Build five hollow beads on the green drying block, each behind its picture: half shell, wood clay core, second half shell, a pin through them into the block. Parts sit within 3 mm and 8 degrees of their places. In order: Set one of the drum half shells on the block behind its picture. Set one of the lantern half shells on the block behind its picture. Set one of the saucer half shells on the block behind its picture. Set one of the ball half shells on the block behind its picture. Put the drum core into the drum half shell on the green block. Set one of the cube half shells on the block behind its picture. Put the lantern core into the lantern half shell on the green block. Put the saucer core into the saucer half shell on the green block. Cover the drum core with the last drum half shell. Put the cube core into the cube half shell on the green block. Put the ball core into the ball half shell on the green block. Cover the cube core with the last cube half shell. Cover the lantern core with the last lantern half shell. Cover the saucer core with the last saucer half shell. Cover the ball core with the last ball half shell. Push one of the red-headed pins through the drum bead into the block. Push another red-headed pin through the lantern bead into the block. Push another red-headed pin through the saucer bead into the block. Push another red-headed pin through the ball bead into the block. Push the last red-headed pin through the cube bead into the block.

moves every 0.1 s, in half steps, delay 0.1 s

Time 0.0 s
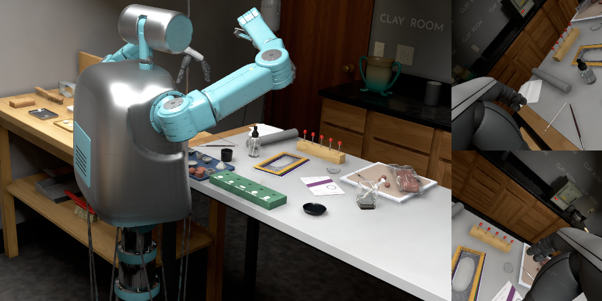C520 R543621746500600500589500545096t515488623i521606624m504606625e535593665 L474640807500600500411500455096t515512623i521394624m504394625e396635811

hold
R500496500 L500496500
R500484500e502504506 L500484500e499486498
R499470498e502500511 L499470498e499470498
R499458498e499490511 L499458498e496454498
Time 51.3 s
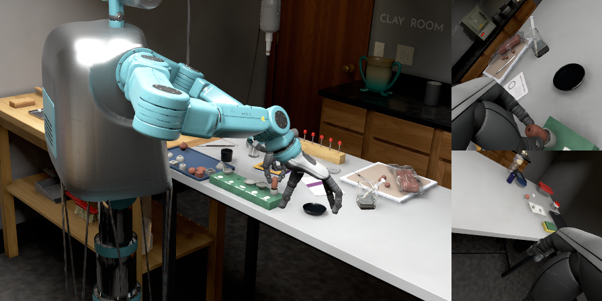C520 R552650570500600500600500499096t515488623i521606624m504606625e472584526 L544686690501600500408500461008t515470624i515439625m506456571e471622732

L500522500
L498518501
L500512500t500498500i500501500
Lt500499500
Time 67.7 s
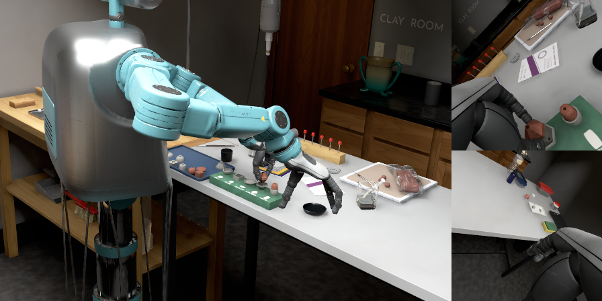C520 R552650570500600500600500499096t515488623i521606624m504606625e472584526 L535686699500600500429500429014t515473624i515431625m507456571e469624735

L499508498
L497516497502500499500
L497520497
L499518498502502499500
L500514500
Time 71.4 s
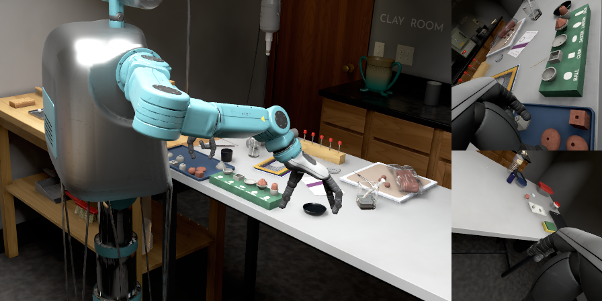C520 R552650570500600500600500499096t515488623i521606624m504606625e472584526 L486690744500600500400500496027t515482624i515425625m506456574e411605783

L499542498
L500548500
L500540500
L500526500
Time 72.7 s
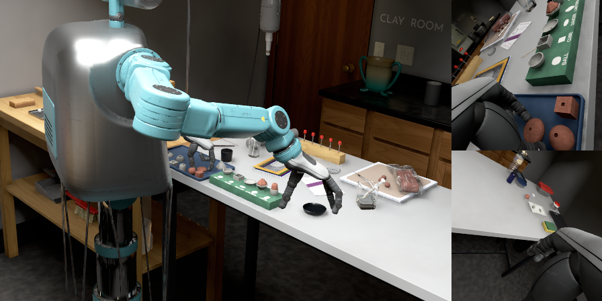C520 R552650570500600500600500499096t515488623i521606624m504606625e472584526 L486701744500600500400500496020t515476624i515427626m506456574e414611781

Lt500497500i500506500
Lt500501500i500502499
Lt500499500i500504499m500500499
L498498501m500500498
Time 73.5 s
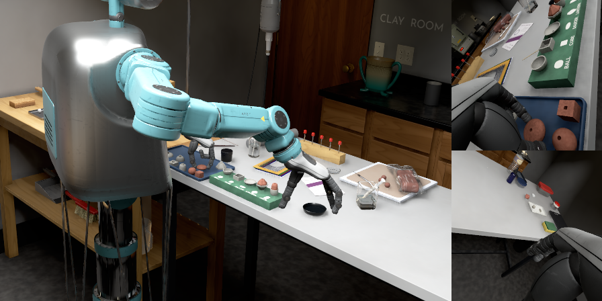C520 R552650570500600500600500499096t515488623i521606624m504606625e472584526 L486696743499600500400500494018t515476625i515430626m506456571e414610782

L553454454500486500500e559500492
L571464439500486500500e584514481
L578478431500486500500e595524469
L581490428500486500500e600528456
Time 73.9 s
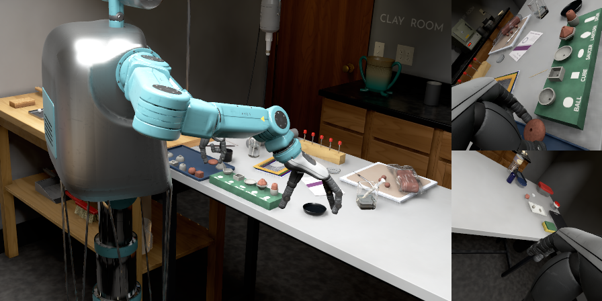C520 R552650570500600500600500499096t515488623i521606624m504606625e472584526 L499689732499600500401499484018t515476625i515430626m506456570e429612778

L581496428500486500500e598530445
L581502428500486500500e594530438
L579504429502484499500e588528430
L571506436502484499500e575524430
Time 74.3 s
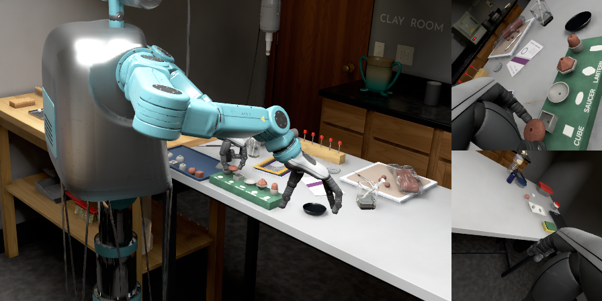C520 R552650570500600500600500499096t515488623i521606624m504606625e472584526 L516689717499600500404499474018t515476625i515430626m506456570e449618766

L559508446500486500500e559520436
L540512463500486500500e539518450
L524512479502486499500
L511508491
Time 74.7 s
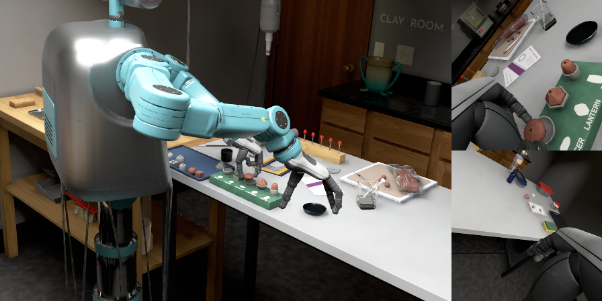C520 R552650570500600500600500499096t515488623i521606624m504606625e472584526 L526691709499600501407499463018t515476625i515430626m506456570e458621754

hold
L500500500499500498500
hold
hold
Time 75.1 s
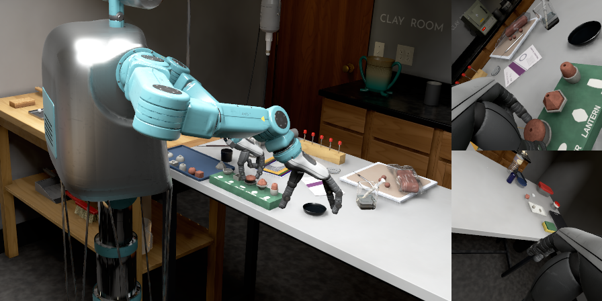C520 R552650570500600500600500499096t515488623i521606624m504606625e472584526 L526691708500600500407500462018t515476625i515430626m506456570e459622754

L501502502495500504500
L501502502494500508500
L500504503
L500506500
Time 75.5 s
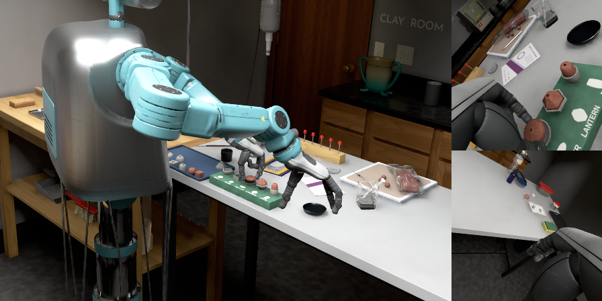C520 R552650570500600500600500499096t515488623i521606624m504606625e472584526 L526692709496600498407496462018t515476625i515430626m506456570e459622754

L500508500
L500506500i500502499
Lt500499500i500501500
Lt500501500i500499500
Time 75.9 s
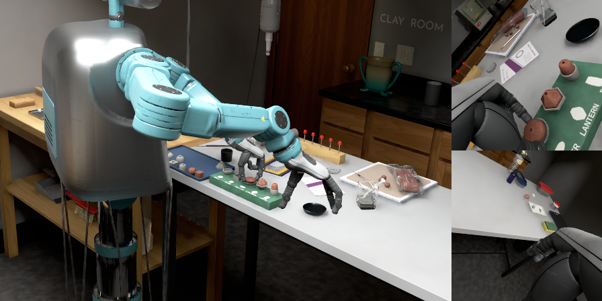C520 R552650570500600500600500499096t515488623i521606624m504606625e472584526 L526693709496600498407496463019t515476625i515429625m506456570e458622754

Lt500502500i500499500
Lt500502500i500498500
Lt500503500i500497500
Lt500505500i500495500m500500501
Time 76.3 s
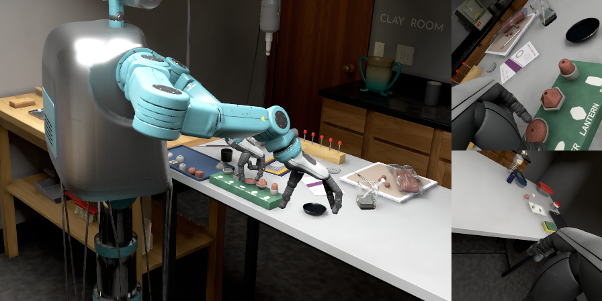C520 R552650570500600500600500499096t515488623i521606624m504606625e472584526 L526693709496600498407496463022t515478625i515427626m506456570e458622754

Lm500500502
Li500498500
Lm500500503
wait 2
L497488503500506500500
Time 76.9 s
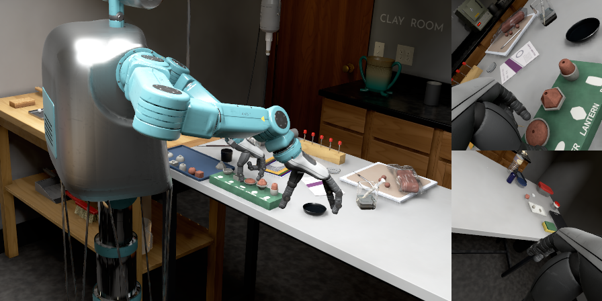C520 R552650570500600500600500499096t515488623i521606624m504606625e472584526 L526693709496600498407496463028t515483625i515424626m506456574e458622754

L488476508500512500500t500496500i500504500
L464476523499522498500i500503499
L439484539499530498500i500503499m500500498e445470568
L419490554500536497500i500501500m500500501
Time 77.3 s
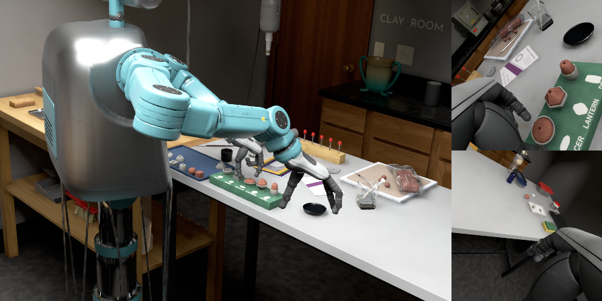C520 R552650570500600501600500499096t515488623i521606624m504606625e472584526 L521689712497600498404496473023t515480625i515426625m506456574e452618763

L411496559502536499500t500498499i500502500m500500499
L407500561500536500500t500499500i500501501m500500501
L407500561500536500500t500497500i500502500
L407500561500536500500t500497500m500500499e398456551
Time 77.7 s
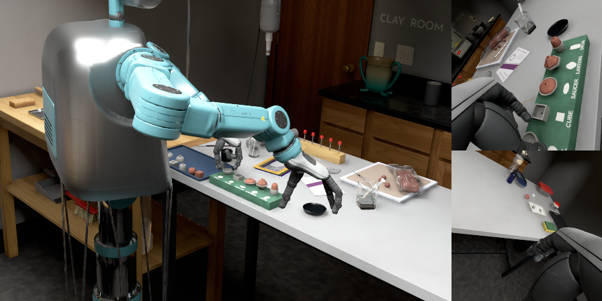C520 R552650570500600501600500499096t515488623i521606624m504606625e472584526 L503688724498600499400498499021t515478624i515427626m506457574e431611777

L407500561500536500500t500501500m500500501e401448541
L407500561499536498500t500501500
L409502560499536498500t500502500m500500501
L417504553500536500500
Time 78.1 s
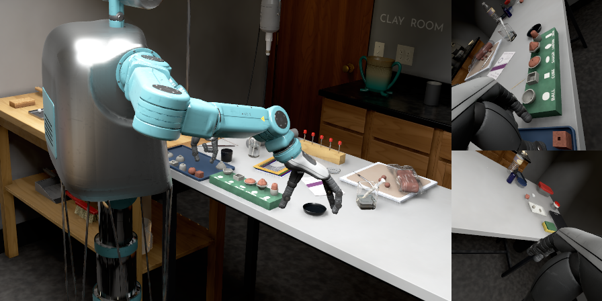C520 R552650570500600501600500499096t515488623i521606624m504606625e472584526 L483688737499600500403499525020t515477624i515428625m506457574e410601784

L430502544500536500500
L452506530500536500500e474464504
L474510519500532500500e503474503
L489508509502522499500
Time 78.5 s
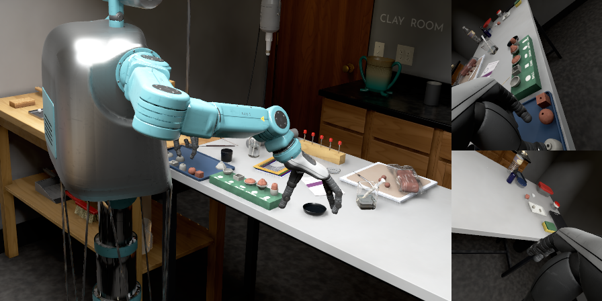C520 R552650570500600501600500499096t515488623i521606624m504606625e472584526 L470689745500600500413500549020t515478624i515429625m506457574e403594785

hold
hold
hold
L500510500
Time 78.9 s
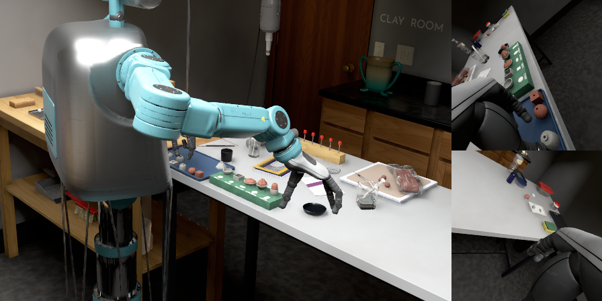C520 R552650570500600500600500499096t515488623i521606624m504606625e472584526 L469690746500600500416500554020t515478624i515429625m506457574e404593785

L500520500
L500532500e509524498
L500538500e507532496
L500532500e506524498
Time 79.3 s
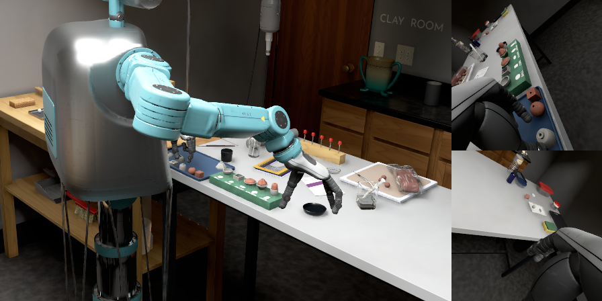C520 R552650570500600500600500499096t515488623i521606624m504606625e472584526 L469695746500600500416500554020t515478624i515429625m506457574e405597785

L500520500e503518497
L500510500500500500500e499510498
hold
hold
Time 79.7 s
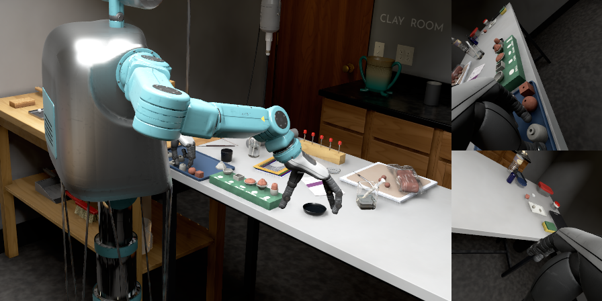C520 R552650570500600500600500499096t515488623i521606624m504606625e472584526 L469698746500600500416500554020t515478624i515429625m506457574e406600784

Lt500497500i500502500
Lt500495500i500504500
Lt500495500i500504500
Lt500495500i500504500
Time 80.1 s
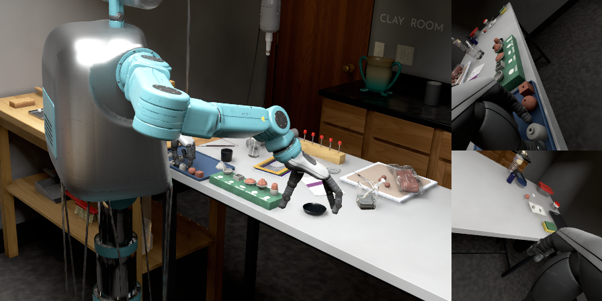C520 R552650570500600500600500499096t515488623i521606624m504606625e472584526 L469698746500600500416500554015t515474624i516431625m506457574e406600784

Lt500496500i500504500
Lt500496500i500504500
Lt500496500i500505500
Lt500499499i500502499
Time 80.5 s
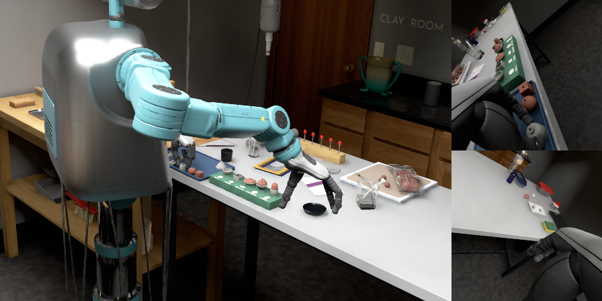C520 R552650570500600500600500499096t515488623i521606624m504606625e472584526 L469698746500600500416500554010t515470625i516434626m506457574e406600784

Lt500498499i500502499m500500498
L500496500m500500497
L500488500t500496500i500503500
L503470497m500500498e482492500
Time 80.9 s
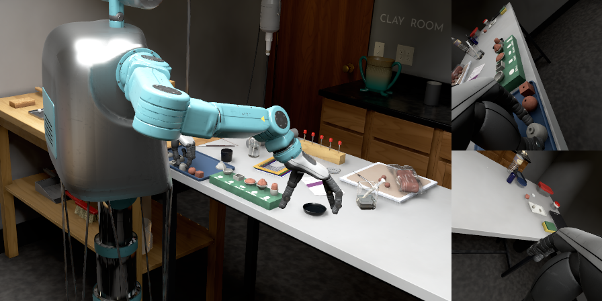C520 R552650570500600500600500499096t515488623i521606624m504606625e472584526 L469697746500600500416500554010t515471624i515435625m506457572e405599784

L509454492500498500500
L527438479498488501500
L548432464500478500500
L571446447501472502500
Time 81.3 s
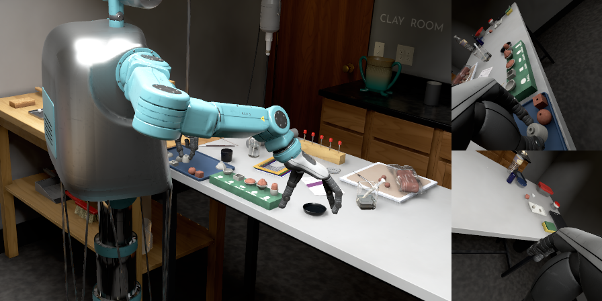C520 R552650570500600500600500499096t515488623i521606624m504606625e472584526 L475686742499600500412500548010t515470625i515435626m506457571e402598784

L586464437500470500500
L593482433499470498500
L593492430499470498500e605544478
L592498429500470500500
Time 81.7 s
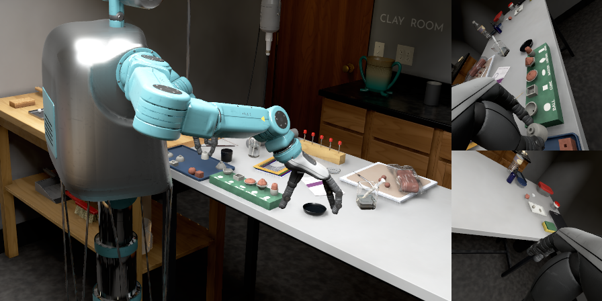C520 R552650570500600500600500499096t515488623i521606624m504606625e472584526 L493681728499600500404499528010t515470625i515435626m506457571e420606782

L593500430500470500500
L593500430499470498500
L593500430500470497500
L592500429502470499500e599530425
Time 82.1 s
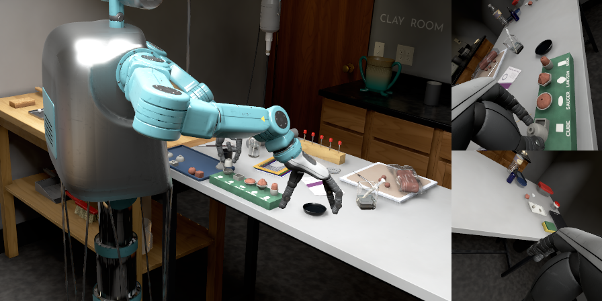C520 R552650570500600500600500499096t515488623i521606624m504606625e472584526 L513681714500600500400500507010t515470625i515435626m506457571e443616771

L590502430500470500500e597522417
L593500430500472500500e588518409
L589502432500472500500e580518402
L583504437502470499500e567514400
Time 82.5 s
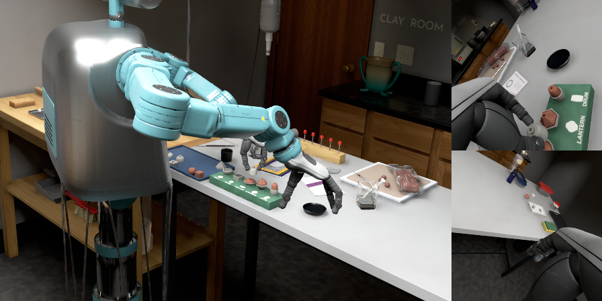C520 R552650570500600500600500499096t515488623i521606624m504606625e472584526 L532681699499600499401499485010t515470625i515435626m506457571e462620752

L571506447502470499500e555510405
L551506461502472499500
L530506477500474497500
L513504491500484497500
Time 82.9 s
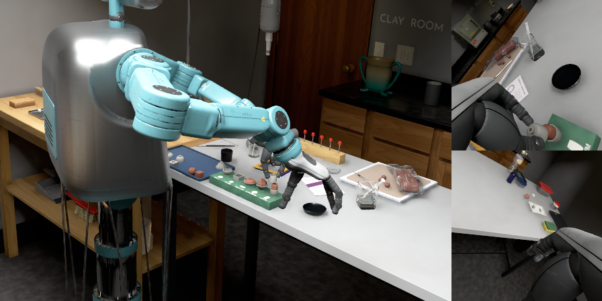C520 R552650570500600500600500499096t515488623i521606624m504606625e472584526 L543682690499600500406499465010t515470625i515435626m506457571e471621735

L504502499500494500500
hold
L500502500500500500500
hold
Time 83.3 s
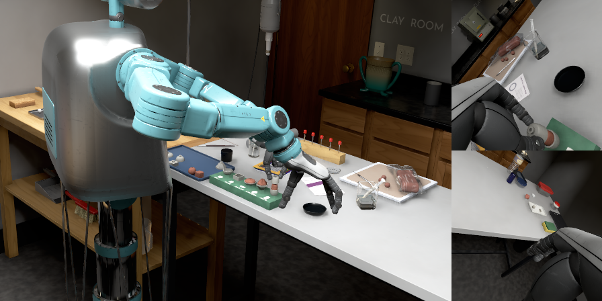C520 R552650570500600500600500499096t515488623i521606624m504606625e472584526 L544682690499600500407499462010t515470625i515435626m506457571e471622734

L500506500
L500514500
L500520500
L499522498502500499500
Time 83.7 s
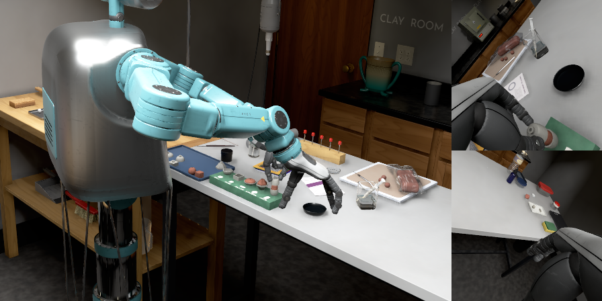C520 R552650570500600500600500499096t515488623i521606624m504606625e472584526 L544685690500600500407499462010t515470625i515435626m506457571e471623733

L499518498
L500512500
L500508500t500499499i500502499
L500504500t500499500i500501500
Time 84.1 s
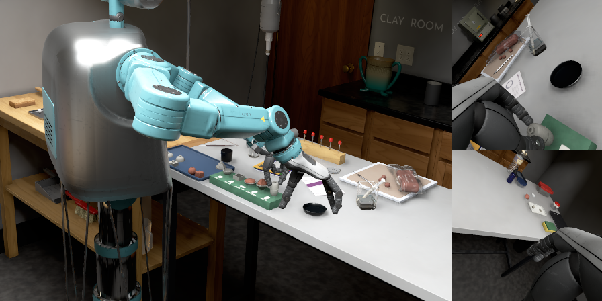C520 R552650570500600500600500499096t515488623i521606624m504606625e472584526 L544688690500600501407500462010t515470625i515435626m506457571e470624732

Lt500501500i500499500
Lt500502500i500498500
Lt500503500i500497500
Lt500503500i500497500
Lt500507500i500494500m500500501
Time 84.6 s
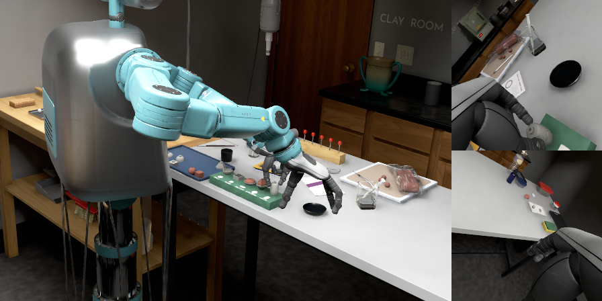C520 R552650570500600500600500499096t515488623i521606624m504606625e472584526 L544688690500600500407500462014t515473625i515432626m506457571e470624732

Lt500505500i500496500m500500502
Li500498500
Lm500500502
Lm500500502
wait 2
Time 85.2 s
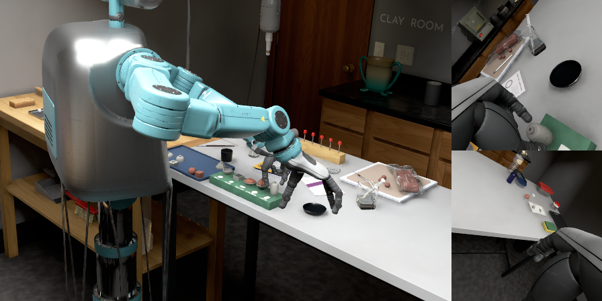C520 R552650570500600500600500499096t515488623i521606624m504606625e472584526 L544688690500600500407500462021t515478625i515428626m506457574e470624732

hold
L497488503500498500500t501496499i500504499
L491476508500496500500t501495499m500500498
L469472522500492500500t501497499i500502499m500499500
L445474537500488500500t500498500i500501500m500500499e477494556
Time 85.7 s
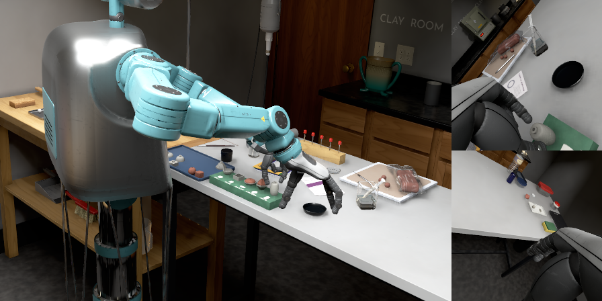C520 R552650570500600501600500499096t515488623i521606624m504606625e472584526 L542685691500600500408500461016t515475624i516431625m506457573e469624736

L425484551500486500500m500500498e465498570
L416494559500486500500e455504573
L410500561501486502500t500499500i500501500m500500498e445508571
L410500561500486503500t500502500i499500500m500500502e441506566
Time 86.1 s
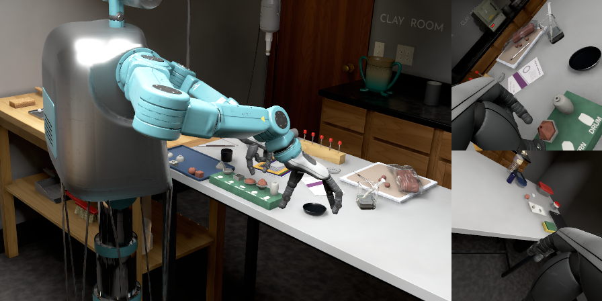C520 R552650570500600501600500499096t515488623i521606624m504606625e472584526 L527682702501600500412501452015t515474624i516432625m506456571e460624750

L412502560500486503500e439504563
L410502561501486502500e436502560
L410502561501486502500m500500502e433498557
L413500562500486500500m500500501e429494556
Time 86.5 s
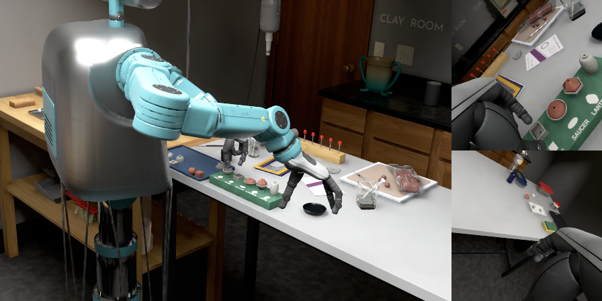C520 R552650570500600501600500499096t515488623i521606624m504606625e472584526 L508682714500600500418501443017t515475624i515432625m506457573e446624763

L412504560498486501500e425492551
L413508559501486502500e424490544
L428520549501486502500
L446534536501486502500
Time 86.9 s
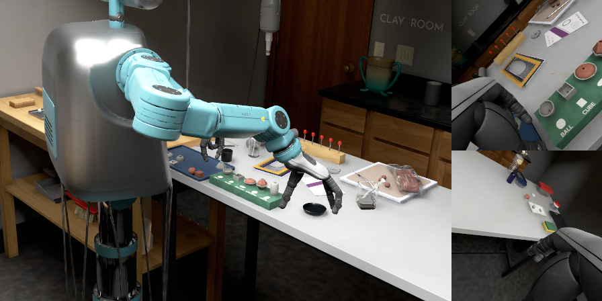C520 R552650570500600501600500499096t515488623i521606624m504606625e472584526 L490683727500600500424500435016t515475624i515432625m506457574e431623772

L469536522498490501500
L488530510500494500500
L497516503500496500500
hold
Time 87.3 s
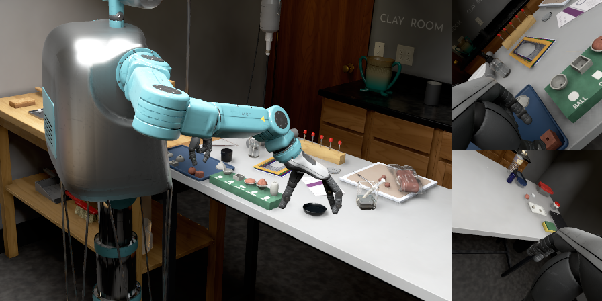C520 R552650570500600501600500499096t515488623i521606624m504606625e472584526 L484689731500600500428500430016t515475624i515431625m506457574e427625773

hold
hold
L500510500
L500520500
L500532500
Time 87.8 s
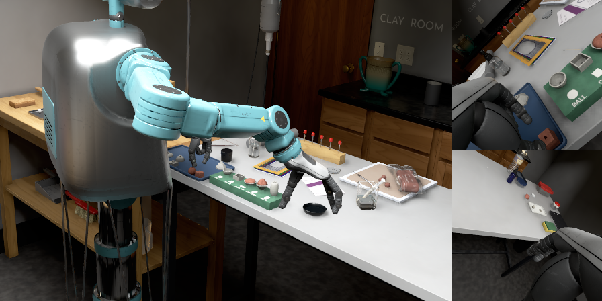C520 R552650570500600500600500499096t515488623i521606624m504606625e472584526 L484691730500600500429500430016t515475624i515431625m506457574e427626772

L500536500
L500532500
L502520499
L500510500
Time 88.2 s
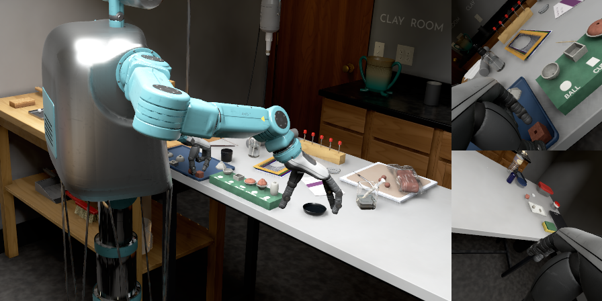C520 R552650570500600500600500499096t515488623i521606624m504606625e472584526 L484697730500600500429500430016t515475624i515431625m506457574e426628771

hold
hold
Lt500498500i500502500
Lt500496500i500504500
Lt500496500
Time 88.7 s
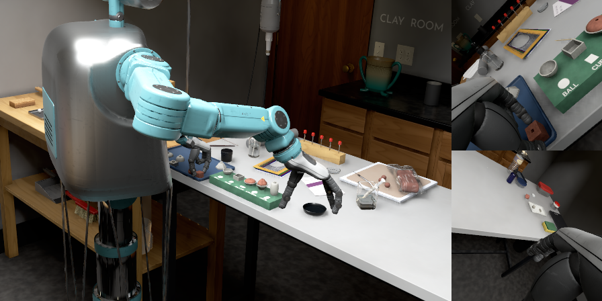C520 R552650570500600500600500499096t515488623i521606624m504606625e472584526 L484698730500600500429500430015t515475624i515432625m506457574e426628771

Lt500496500i500504500
Lt500496500i501504500
Li501504500
Lt500499500i501505500
